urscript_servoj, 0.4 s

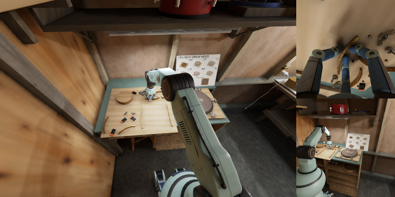R joints -12 56 61 -1 56 20, 618 134 24, -1 0 -100, 99 -14 -1, 19, tips 0 -17 147, 15 9 147, -15 9 147. Torso joints 281. Base. Head -5 50. Camera 48 203 708, 64 -6 -77, -9 -100 0
servoj([-0.2036, 0.9806, 1.0650, -0.0256, 0.9769, 0.3547])
rq_move(221)
set_thumb([0.000, -0.017, 0.147])
set_index([0.015, 0.009, 0.147])
set_middle([-0.015, 0.009, 0.147])
set_torso([0.281])
set_base([0.000, 0.000, 0.0000])
set_head([-0.0877, 0.8718])

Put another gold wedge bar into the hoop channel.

servoj([-0.2033, 0.9873, 1.0587, -0.0262, 0.9805, 0.3547])
rq_move(240)
set_thumb([0.000, -0.012, 0.146])
set_index([0.012, 0.007, 0.146])
set_middle([-0.012, 0.007, 0.146])
set_head([-0.0860, 0.8719])
